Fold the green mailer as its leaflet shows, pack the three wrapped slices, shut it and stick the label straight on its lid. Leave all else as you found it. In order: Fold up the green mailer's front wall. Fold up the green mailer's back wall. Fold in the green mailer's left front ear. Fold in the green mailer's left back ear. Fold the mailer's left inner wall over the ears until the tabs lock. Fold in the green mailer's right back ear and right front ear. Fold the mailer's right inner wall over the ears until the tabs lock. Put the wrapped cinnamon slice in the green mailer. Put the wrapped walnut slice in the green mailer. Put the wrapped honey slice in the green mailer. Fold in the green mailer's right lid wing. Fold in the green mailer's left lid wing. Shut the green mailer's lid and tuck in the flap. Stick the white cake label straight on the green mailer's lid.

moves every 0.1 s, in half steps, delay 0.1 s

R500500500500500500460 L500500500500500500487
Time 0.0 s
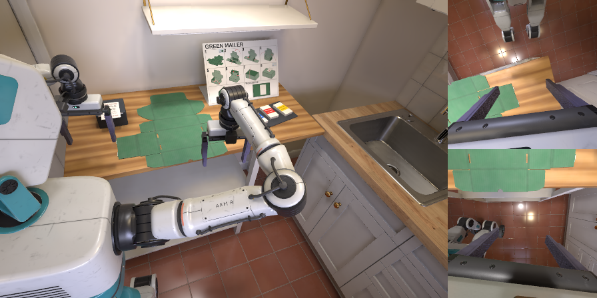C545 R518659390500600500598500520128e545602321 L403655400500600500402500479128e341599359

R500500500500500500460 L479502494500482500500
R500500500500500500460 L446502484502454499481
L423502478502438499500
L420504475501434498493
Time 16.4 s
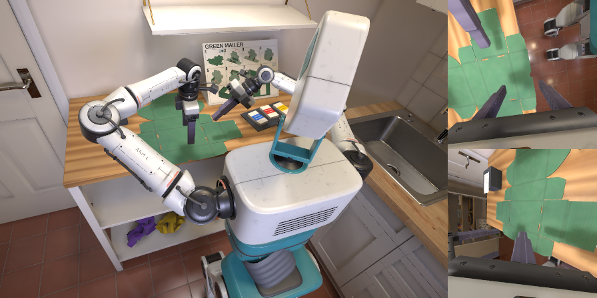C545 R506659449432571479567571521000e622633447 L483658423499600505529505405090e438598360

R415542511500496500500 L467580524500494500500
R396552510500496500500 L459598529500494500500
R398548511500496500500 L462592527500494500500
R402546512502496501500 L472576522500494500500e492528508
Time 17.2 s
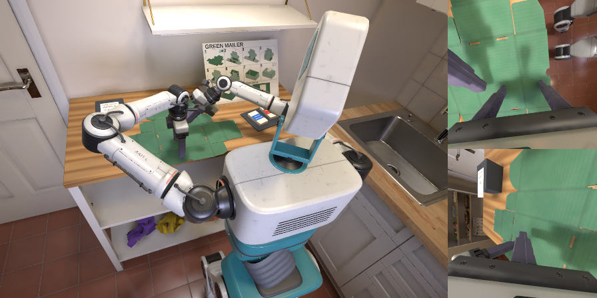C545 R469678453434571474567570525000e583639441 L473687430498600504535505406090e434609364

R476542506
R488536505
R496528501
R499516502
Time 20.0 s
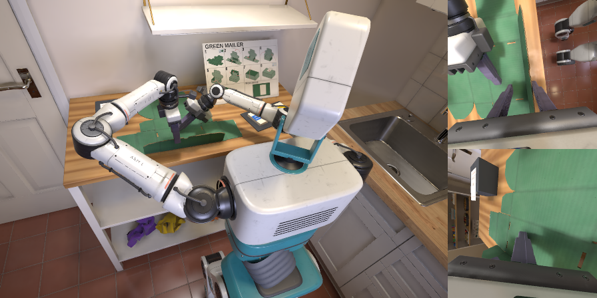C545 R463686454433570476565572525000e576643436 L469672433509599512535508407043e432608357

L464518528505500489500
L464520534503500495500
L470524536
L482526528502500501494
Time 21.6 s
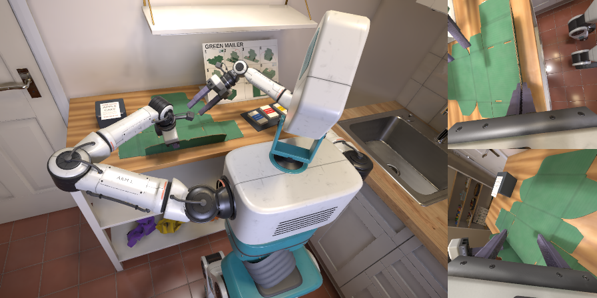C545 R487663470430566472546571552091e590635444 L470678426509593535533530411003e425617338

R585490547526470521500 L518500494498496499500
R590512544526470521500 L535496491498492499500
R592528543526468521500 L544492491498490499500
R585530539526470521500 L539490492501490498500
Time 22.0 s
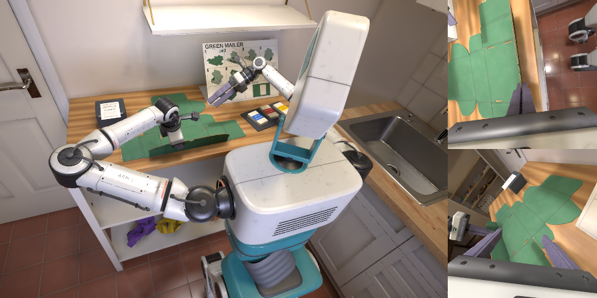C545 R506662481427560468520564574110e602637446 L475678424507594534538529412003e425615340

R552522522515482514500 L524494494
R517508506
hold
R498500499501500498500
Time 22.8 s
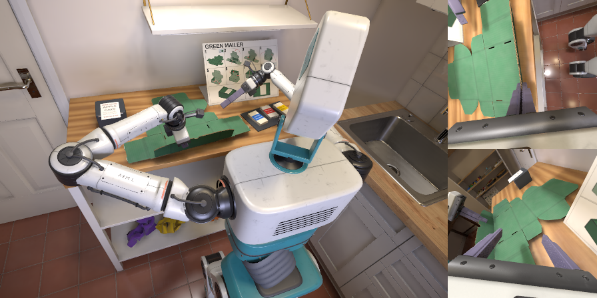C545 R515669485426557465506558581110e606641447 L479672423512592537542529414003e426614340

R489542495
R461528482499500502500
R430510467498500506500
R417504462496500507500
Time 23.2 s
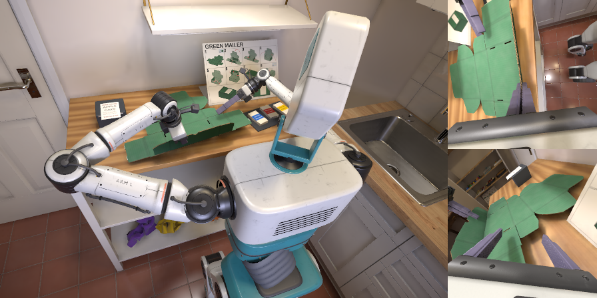C545 R509675482425556465506559581110e605645446 L479669423516591538544529415003e425616336

R417502462496500507500 L500504500
R419502462498500508500 L501518502498500506500
R420502459498500508500 L507534506497502510500e506490526
R450502477 L508546502495504511500e507486529
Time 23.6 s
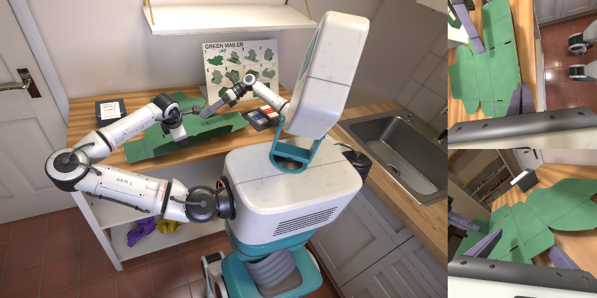C545 R491676473422551463502561579110e595648444 L479672423512592538544529415003e425615337

L508542502495504511540e507490531
L504524501496504507540
L502510499497504503540
L501504498500504500540
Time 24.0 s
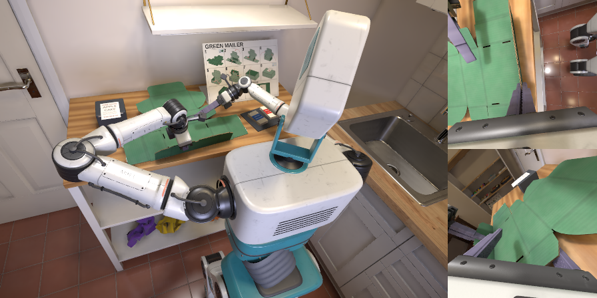C545 R487676471421550464502561579110e592649442 L480678424506593535542529414003e426613343

L501504498500504500540
L500500500498502499540
L500498500498502499540
L500500500500500500540
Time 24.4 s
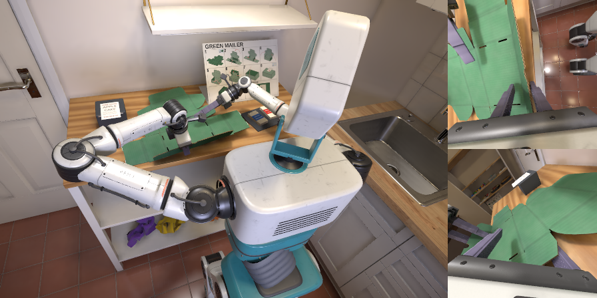C545 R486676471421550463502561579110e592649442 L480679423507594535541529413048e426613343

L498500499500500500540
L500500500500500500540
L500500500500500500539
hold
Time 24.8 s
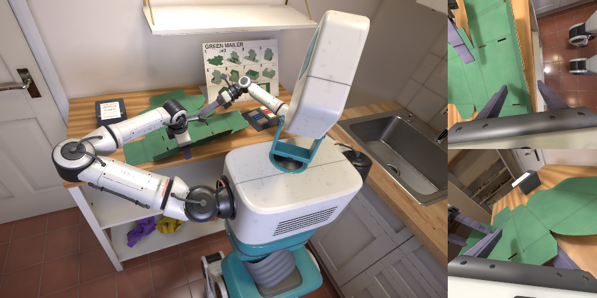C545 R486676471421550463502561579110e592649442 L480679423507594535541529413083e426613343

hold
hold
hold
L500498500
L500496500
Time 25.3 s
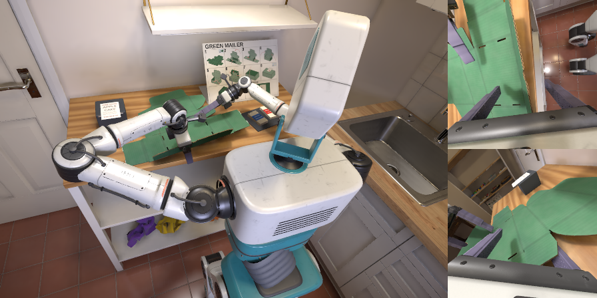C545 R486676471421550463502561579110e592649442 L480679423507594534540529413122e426614343

L500494500
L501496504498500499500
L511500528486500492500
L526504552473500483500
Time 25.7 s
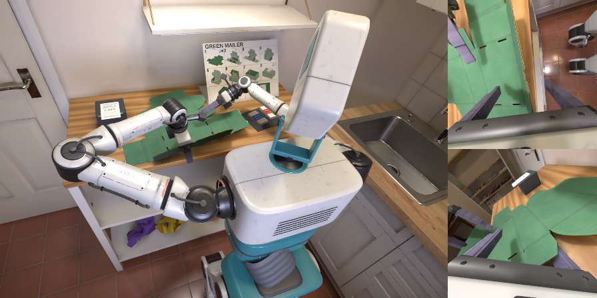C545 R486676471421550463502561579110e592649442 L480678424507594534541528413122e426613343

L531504564469500477500
L530506559470500480500
L521518539481500487500
L510530519492500492500
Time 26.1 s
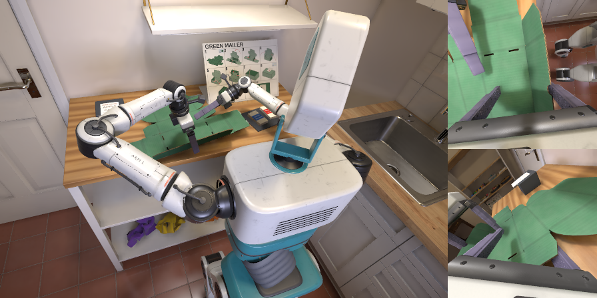C545 R487676471421550464502561579110e592649443 L486679436521597512543502410122e433611363

L500538506495500495500
R499498498502498501460 L498540501
R505494495516488508500 L498532499496500499500
R514494493533478517460 L499524496
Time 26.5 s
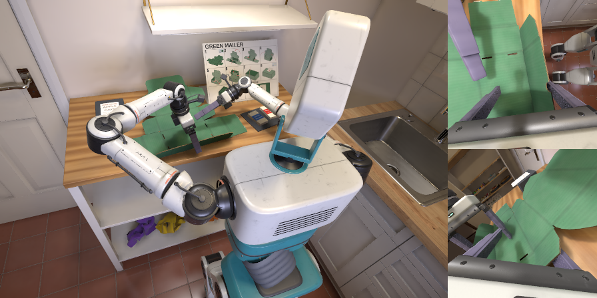C545 R487677471422550464502561579111e592649442 L487685439525596509543497410121e434615367

R517492492540474523500
R515492489540474523460e532512504
R512496487540474521460e530510504 Le503500505
R510500486542474521460
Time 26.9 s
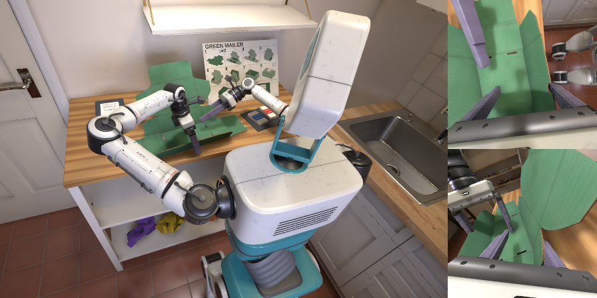C545 R491677470421549463480537591072e598652443 L487686439525597508543497410121e434615367

R508502486542474523460
R502504486538476520460
R496504499522484512475
R490504506505490503500 L498510501498500499500
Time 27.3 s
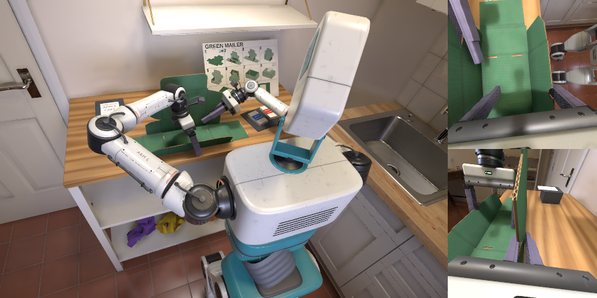C545 R493677469419547465461503592008e602656443 L487686438525596507542496410120e435614367

R492504506
hold
hold
hold
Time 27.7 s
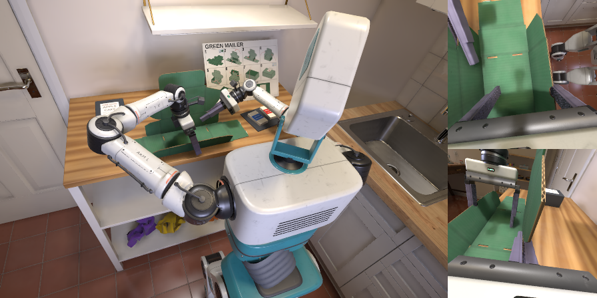C545 R491677470420547463458500591003e599654443 L487686439525597508543496410122e435614367

L468492473502502501495
L433476448507502504490
R500504500 L416474435
L416486433500500500478
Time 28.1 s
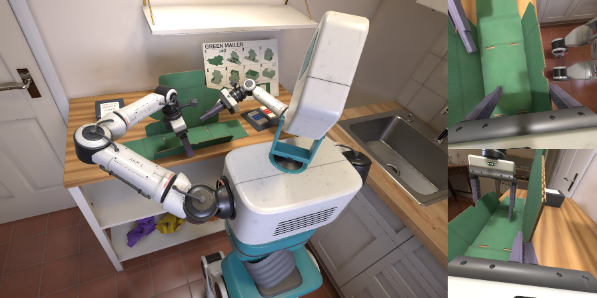C545 R491677470420547462457501590003e598654443 L477683431523597511542500409112e430615359

L416492433
L416494433e481520414
L429496440e488516427
L443498448499500502470
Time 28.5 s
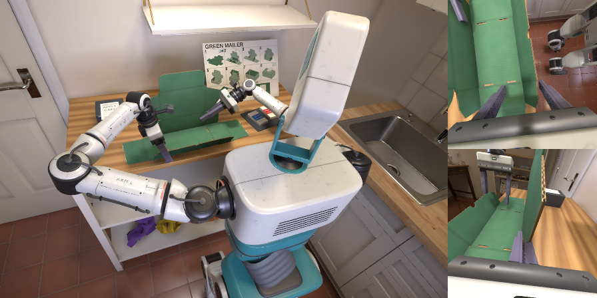C545 R491677470420547462457501590003e598654443 L459681416524596511542500409090e424620338

L442498444
L445500432
L484500417498500499500
L530500415
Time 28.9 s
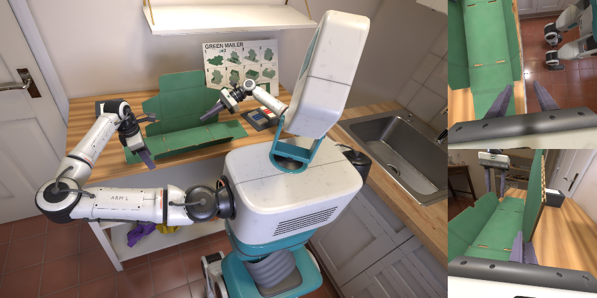C545 R491677470420547462457501590003e598654443 L448681402524596512542501409060e423625323

L565500457
L578500510
L547502551
L504500573e495466569
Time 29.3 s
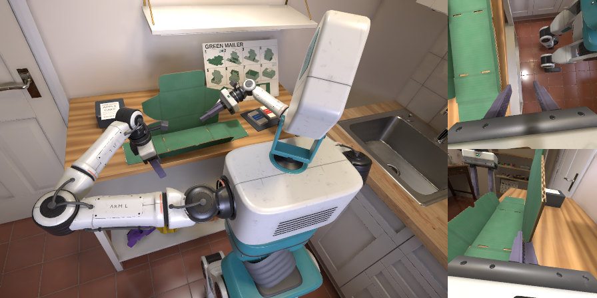C545 R491677470420547462457501590003e598654443 L462681397523597511542500409060e424628317

L483500582e500464572
L485500583e504470573
L510502575e507474570
L536502567
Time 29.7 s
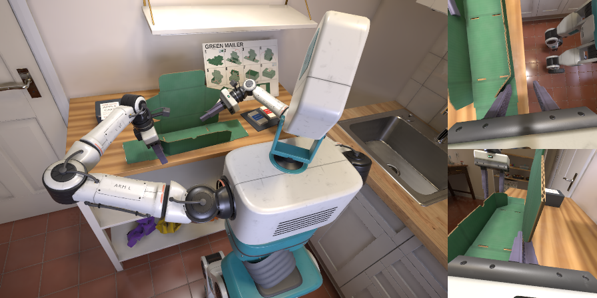C545 R491677471420547463458501591003e598654443 L459681414524597510542499409059e424621333

L559500552
L570500533502500501472
L551500517
L521502506500500500460
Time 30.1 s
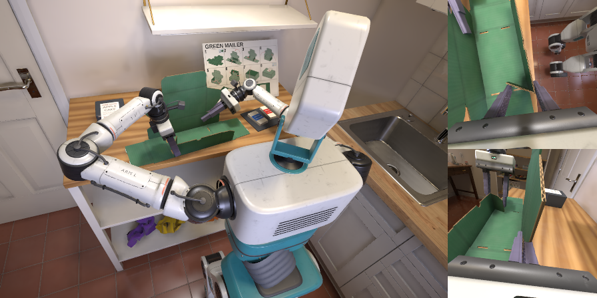C545 R492677470421547461456501590003e597653443 L472681424523597510542500409059e426617347

L504500501501500498463
L500500500
hold
L498500499500500500537
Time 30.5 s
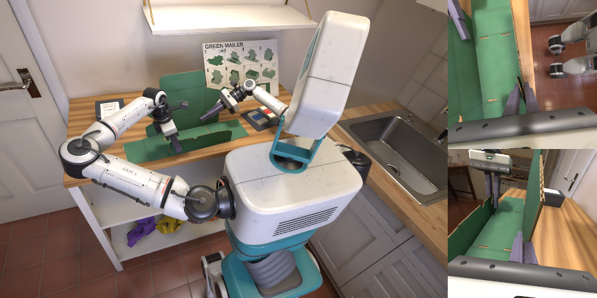C545 R492677470420547462457501590003e598654443 L473681424524597511542500409013e427616348

hold
L496500499
L480500497501500498500
L460502496504500493500
L452502494505500489500
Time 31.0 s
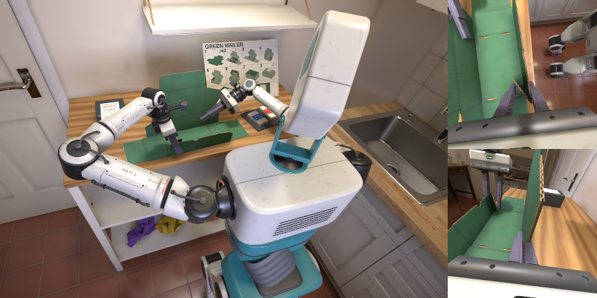C545 R492677470420547462457501590003e598654443 L471681424524596511542500409047e426617346

L447500497507500487500
L424494513516500486500
L399488530527502482500
L392490542531502483500e495520470
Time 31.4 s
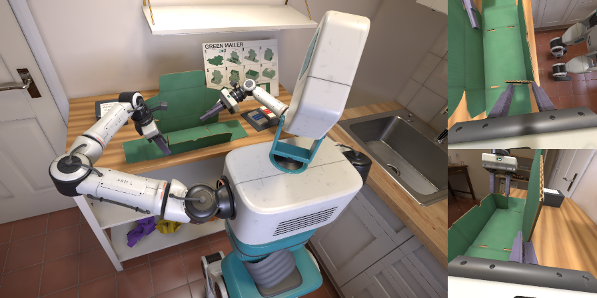C545 R491677470420547463458501591003e598654443 L458680424533592519542503409050e424622337

L395494553531504485500e499510502
L408496569528504489500e503504538
L422498579523504490500
L441498584515502491500
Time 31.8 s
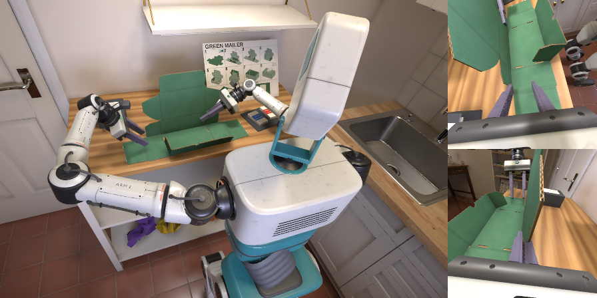C545 R491677470420547462458501591003e598654443 L435679435545581538541518411050e423625337

L457500586510502492500
L494502579506502491500
L536504567501502488500
L560502540495502486500
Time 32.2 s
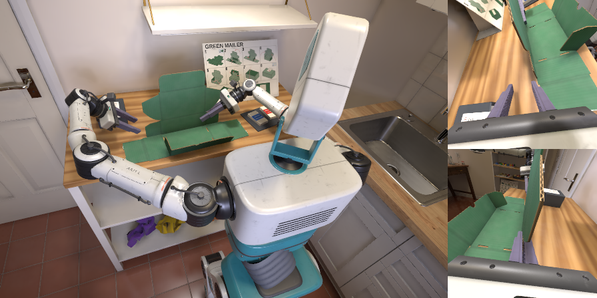C545 R491677470420547462457501591003e598654443 L426679453552573543541523412050e428628358

L564502508493502488500
L557504473491502485500
L548504449489502480500
L552504450488502474500
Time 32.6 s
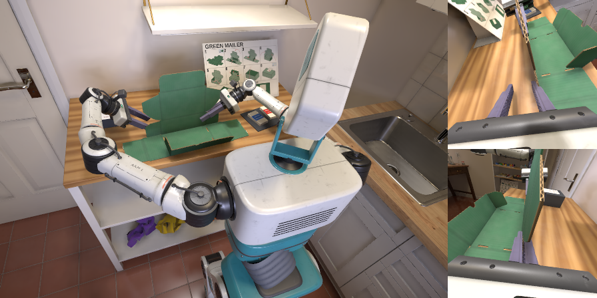C545 R491677470420547462457501590003e598654443 L439679455560569539542514410050e429629361

L567504464491502471500
R498504508502506501500 L572502494497502470500e494516490
R498504508 L566500523505502472482e506520518
L545502534507500481500e508518525
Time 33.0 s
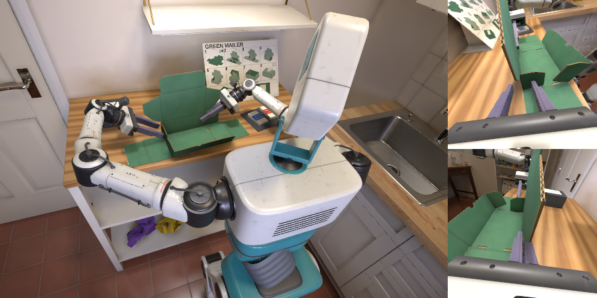C545 R492677470421547461456501590003e598654443 L452680448574558535542501409050e426633354

L517502523502500492463
L501500511501500498500
hold
hold
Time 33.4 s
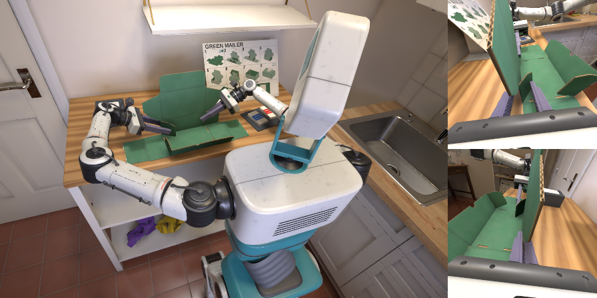C545 R492677470420547463458500591003e599654443 L458680453579550536542500409032e428635359

L498502501500500500497
hold
L498500499
hold
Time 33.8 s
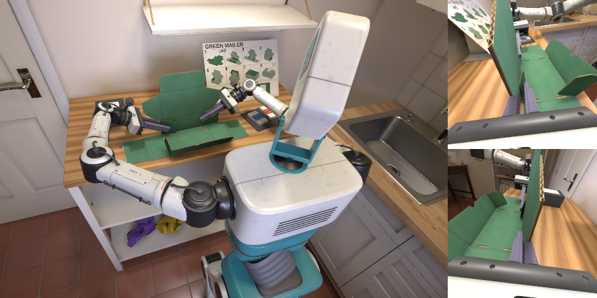C545 R492677470420547463458500591003e598654443 L458680454579550536542500409011e428635359

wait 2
L500500500500500500539
hold
L498500499
L488500491498500506500
L471500478496498514500
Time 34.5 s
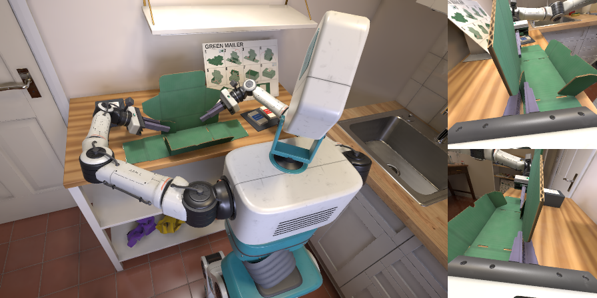C545 R492677470420547463458500591003e598654443 L458680453579550536542500409011e428635359

L460500469495498517500
L457500466497500518540
L466496441493500521540
L477492407487500526529
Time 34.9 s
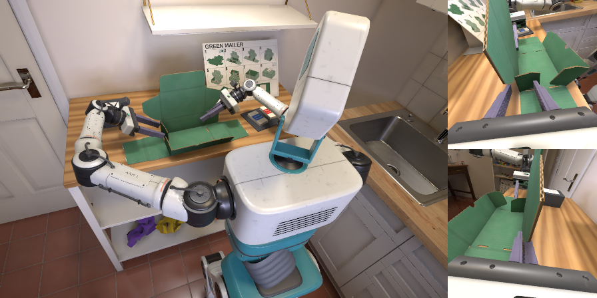C545 R492677470420547463458500591003e598654443 L450680447572560536542503409071e426632353

L482488386485500527500
L483488382483500527500
L468492393484500521500
L446498407488502515500
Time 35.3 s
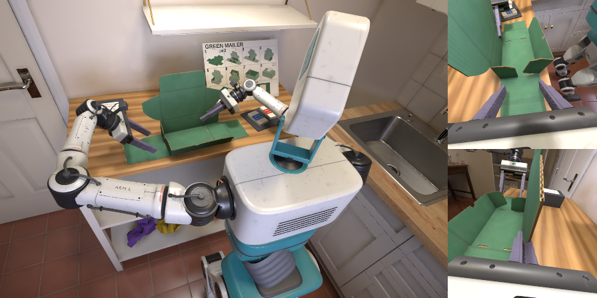C545 R492677470420547463458500591003e598654443 L445677424558576529543502410090e423628331

L422504428494502509500
L403510444
R501504502499500504500 L412524457
R503502503496500507500 L435538471
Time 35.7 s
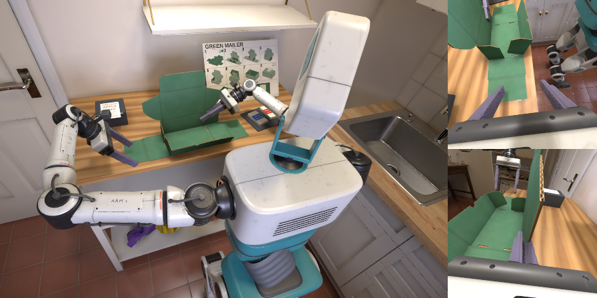C545 R492677470420547463458500591003e598654443 L429678407552582525543501410100e423630321

R503502503495500511500 L465532485
R503502503495500511500 L487516495
R503502503
hold
